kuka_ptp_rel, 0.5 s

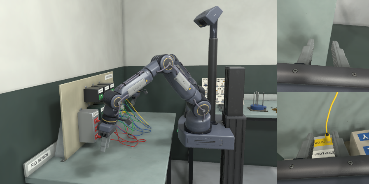R joints 29 37 13 81 -33 41 2, 581 -413 138, 32 -4 -95, 9 100 -1, 34. L joints 22 36 -31 70 15 56 -53, 485 569 163, 21 0 -98, 1 100 0, 34. Torso joints 517. Base. Camera 137 1500 574, 20 -97 -16, -98 -20 -2

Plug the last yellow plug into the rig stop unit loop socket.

R: PTP_REL {A1 -1.35, A2 -10.92, A3 -6.45, A4 11.37, A5 2.13, A6 3.30, A7 14.32}
L: PTP_REL {A1 -0.02, A2 0.06, A3 -0.01, A4 -0.10, A5 -0.01, A6 0.06, A7 0.06}
